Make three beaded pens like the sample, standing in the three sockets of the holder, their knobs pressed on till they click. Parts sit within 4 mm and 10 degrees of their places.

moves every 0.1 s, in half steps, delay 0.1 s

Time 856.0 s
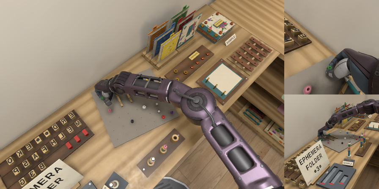C564 R461678332487598483420500561002t513530604i513552605m505537560r492534554l482533548e542612297

R542438462500480500500r499501498l500501498
R561438446500468500500
R568442438500458500500
R568448438500452500500t500504499
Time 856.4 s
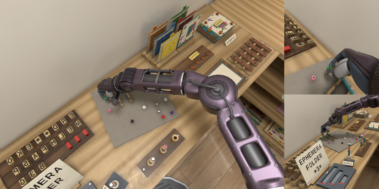C564 R470667325490598482412500548002t513530604i513551605m505537558r491534551l482534546e558602302

R566454439498448500500
R566456439498446500500
R566460439498444498500
R564460439500442500500
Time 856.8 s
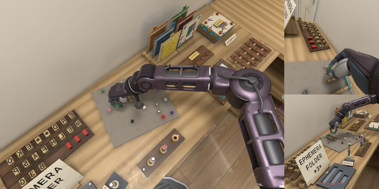C564 R484658313496598480401499515002t512530604i513551605m505537558r491535551l482534546e573601303

R562462439500442500500
R564464439500444500500
R566464439498444498500
R567464436498444498500
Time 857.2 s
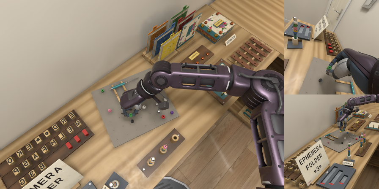C564 R497650301504598481403500476002t512530604i513551605m505537558r491535551l482534546e582602303

R567464434498446498500
R570468432500450498500e537468491
R572470431500456500500e542466488
R565478437498464500500
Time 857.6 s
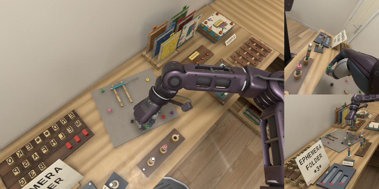C564 R511644289511598484417500444002t512530604i513551605m505537558r491535551l482534546e591597301

R553488447498476498500
R534496463498486498500
hold
hold
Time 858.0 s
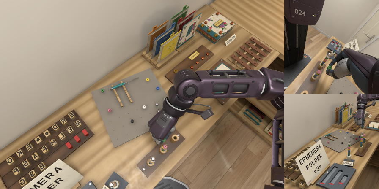C564 R521642279513598485426500433002t512530604i513551605m505537558r491535551l482534546e596597299

R498500498
hold
R501500496
R506502491
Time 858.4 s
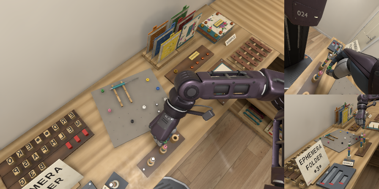C564 R521642279514598484426499432002t512530604i513551605m505537558r491535551l482534546e596598299

R512504486
R510504490
R505506495
R500510498
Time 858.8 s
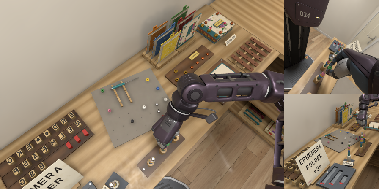C564 R523643278514598484426500432002t512530604i513551605m505537558r491535551l482534546e598598298

R498514498
R498518498
R498520498
R500524498
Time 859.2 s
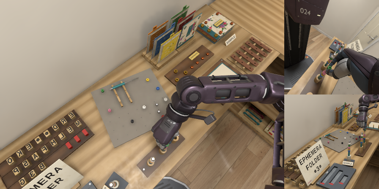C564 R523646278514598484426499432002t512530604i513551605m505537558r491535551l482534546e598600299

R500526498
R500522498
R498516498
hold
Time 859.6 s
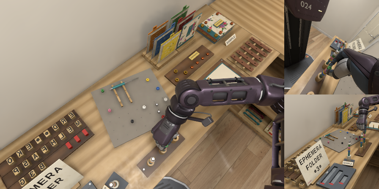C564 R523651278514598484426499432002t512530604i513551605m505537558r491535551l482534546e598602299

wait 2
Rt500502499
Rt500501500i500499500
Rt500499500i500501500
Rt500497500i500503500
Rt500495500i500505500
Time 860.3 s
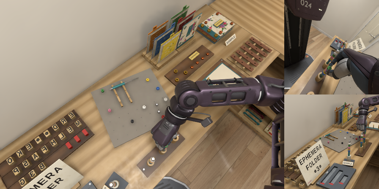C564 R523651278514598484426499432004t512529604i513552605m505537558r491535551l482534546e598603299

Rt500491500i499508500m500500502r500500502l500500501
Ri499505500r500499502
Ri500503500r500499503l500500501
Rm500500502r500500502l500500501
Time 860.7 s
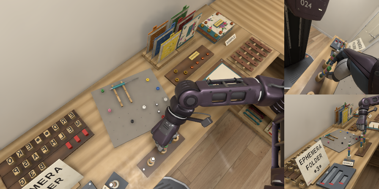C564 R523651278514598484426499432015t512521604i512559605m505537559r491534553l482534547e598603299

Rr500500502l500500501
Rm500500502l500500501
R500498498
R498496500m500500501l501500501
R488492514
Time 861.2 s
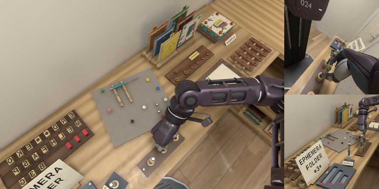C564 R523651278514598484426499432016t512520604i513560605m505537562r491534555l481534549e598603299

R480492532
R483504562500508500500l500499501e485502505
R494518587500516500500e496506501
R507530599502524500500e506510499
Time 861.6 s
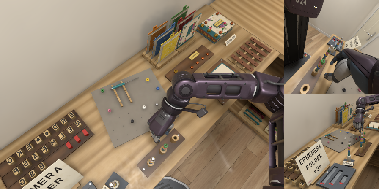C564 R520651290513598483423499436016t512520604i513560605m505537562r491534555l482533550e595603300

R515534599502528500500
R519538600502532500500
R520542596502534500500
R522544594502534500500
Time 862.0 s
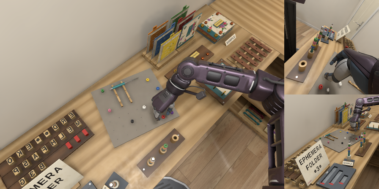C564 R524659310509598481411499454016t512519604i513560605m505537562r491534555l482533550e596607299

R522548594502534500500
R521552590502530500500e482524503
R519556578502524498500e476524503
R515552556502518498500e474524505
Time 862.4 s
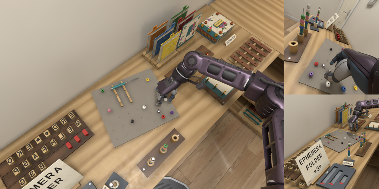C564 R528669328505598479404499473016t512519604i513560605m505537562r491534555l482533550e593612300

R508546533502510500500
R503526514
hold
hold
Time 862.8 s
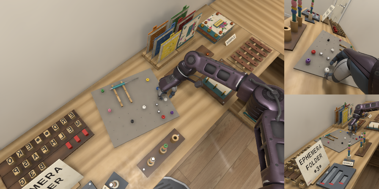C564 R529676333504598480403500477016t512519604i513560605m505537562r491534555l482533550e590616300

hold
hold
R499514496
R499526494500502500500
R499522496
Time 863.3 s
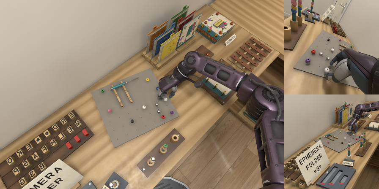C564 R529678332504598480403500477016t512519604i513560605m505537562r491534555l482533550e590618300

hold
hold
hold
Rt500511500i500489500
hold
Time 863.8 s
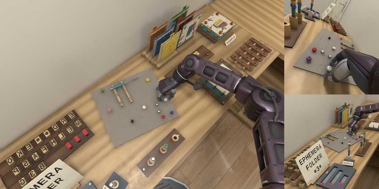C564 R529679332504598480402500478016t512520604i513560605m505537562r491534555l482533550e589618300

Rt500506500i500493500
Rt501505499i501496499m500500499r500500499l501500499
Rm500500498r500500498l501500498
Rt501506499i501495499m500500497r500500497
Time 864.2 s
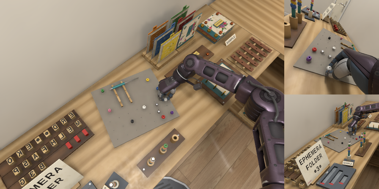C564 R529679332504598480402500478005t512527605i513552605m505537562r491534555l482533549e589618300

R499488494l500500498
R496468491m500500497r500501498
R493444475502496500500l500501499
R486428450500488500500
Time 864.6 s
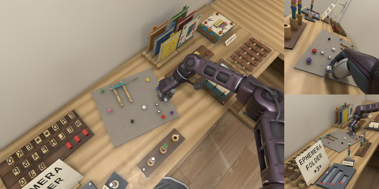C564 R529676331504598480402500478004t513528605i513552606m505537558r491534552l482533547e592615300

R480422424500480500500e530454496
R475424411500474500500e520452498
R474430405500470498500
R474436405498466498500
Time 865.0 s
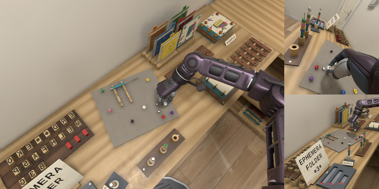C564 R525661317507598482407500464004t513528605i513552606m505537557r492534552l482534547e597606299

R475436403498464500500
R477438401498466500500
R481442398498468500500
R484448395498472500500e488470502
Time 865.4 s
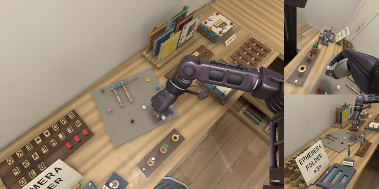C564 R521648297512598484418501443004t513528605i513552606m505537557r492534552l482534547e595601299

R492462406500478500500
R502478426500486500500
R507492452498492500500
R504498479
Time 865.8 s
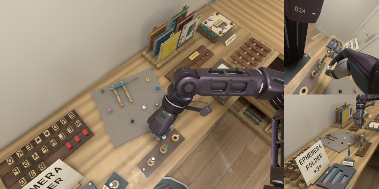C564 R520642281514598486426501432004t513528605i513552606m505537557r492534552l482534547e595597299

hold
hold
hold
hold
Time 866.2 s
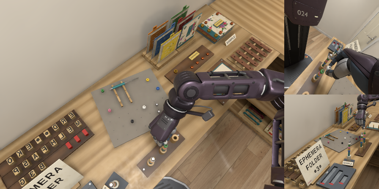C564 R521642279514598485427500432004t513528605i513552606m505537557r492534552l482534547e595598299

hold
hold
R497500496
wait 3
R507500493
R512502488
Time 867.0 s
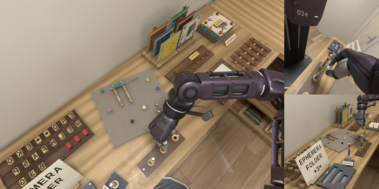C564 R521642279514598485427500432004t513528605i513552606m505537557r492534552l482534547e596598299

R510506490
R503508495
R500510498
R498512498
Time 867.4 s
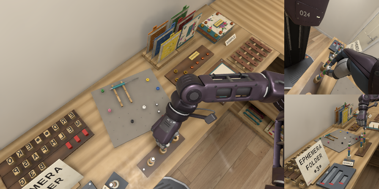C564 R522643278514598485427500432004t513528605i513552606m505537557r492534552l482534547e597599299

R498516498
R500518498
R500518498
R500516498
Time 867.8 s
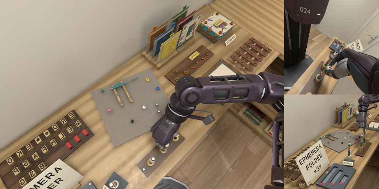C564 R522646278514598485427500432004t513528605i513552606m505537557r492534552l482534547e597600299

hold
hold
hold
Rt501503499i500496499r500500499
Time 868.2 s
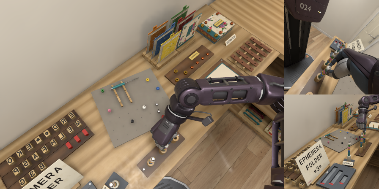C564 R522648278514598485427500432004t513528605i513552606m505537557r492534552l482534547e597601299

Rt500501500i500499500
Rt500499500i500501500r500500501
Rt500497500i500503500r500500501
Rt500495500i500505500
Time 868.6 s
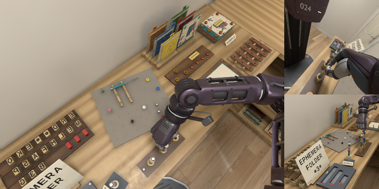C564 R522648278514598485427500432006t512526605i513553606m505537557r492534552l482534547e597601299

Rt500493500i500507500m500500502r500500501l500500501
Rt500495500i499504500r500500502
Rm500501503l500500501
Rm500500502r500500502l500500501
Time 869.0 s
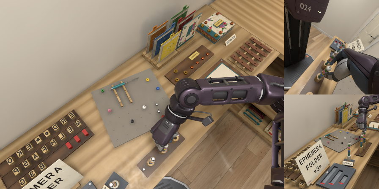C564 R522648278514598485427500432016t512520605i512559606m506537560r492534554l482534548e597601299

Rm500500502l500500501
hold
Rm500500502l500500501
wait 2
R496496501
R486494513l501499500
R477494531e477490506
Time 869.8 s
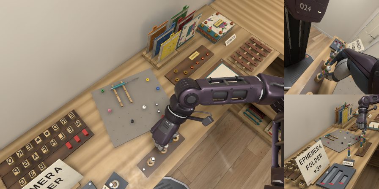C564 R522648278514598485427500432016t512520605i512559606m506537562r492534555l482534549e596601299

R479510559500506500500
R485528580500514500500l500500501
R495546593500522500500
R503556593502526500500
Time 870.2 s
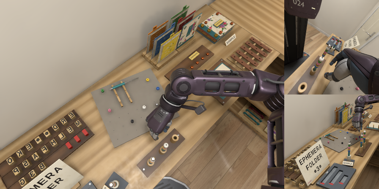C564 R519651291513598484423500436016t512520605i512559606m506537562r492534555l482533550e593603300

R507562590502528500500
R508566584502528500500e492526501
R509570578502526500500
R509572570502524500500
